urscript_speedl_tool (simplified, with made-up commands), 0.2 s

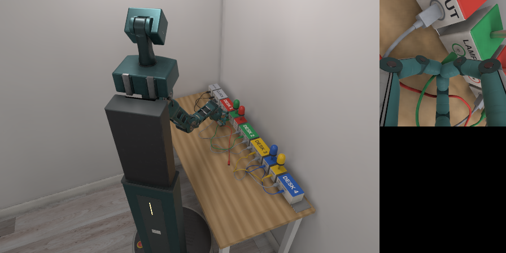R 185 1248 1441, 62 75 23, 65 -32 -69, 0, tips 0 -10 138, 4 2 134, -9 5 138. Base. Camera 1287, -3 67 74, 100 4 0

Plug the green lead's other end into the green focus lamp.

speedl(in_tool([0.019, 0.011, 0.017, 0.00, 0.00, 0.00]), a=5)
rq_move(240)
set_thumb([0.000, 0.000, 0.000])
set_index([0.000, 0.000, 0.000])
set_middle([0.000, 0.000, 0.000])
set_base([0.000, 0.000, 0.00])
